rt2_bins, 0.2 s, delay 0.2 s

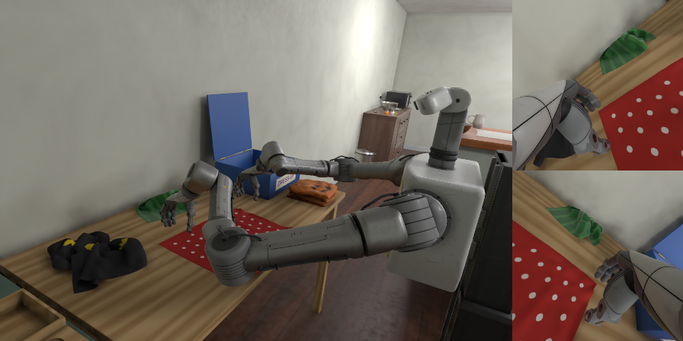R 740 -198 874, -4 0 -100, 100 -7 -4, 66, tips 12 9 134, 25 92 135, 6 92 135, -12 93 131. L 777 173 874, -3 0 -100, -100 5 3, 66, tips 12 -10 134, 25 -92 135, 6 -93 135, -11 -93 131. Base. Camera 62 974 1426, 46 -84 -31, -86 -50 7

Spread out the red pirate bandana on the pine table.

0 129 129 125 128 128 127 91 128 128 128 128 128 128 128 128 128 128 128 128 130 129 125 127 128 129 91 128 128 128 128 128 128 128 128 128 128 128 128 128 128 128
